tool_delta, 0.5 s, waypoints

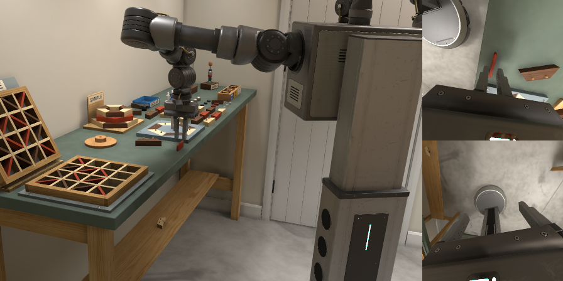R 499 202 1654, 0 100 0, 98 0 18, 110. L -87 456 1470, 0 100 0, -96 0 27, 18. Base. Camera 505, 1 30 95, 100 -5 0

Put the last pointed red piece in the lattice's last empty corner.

R500500500 L501499526500500500500 B500500500
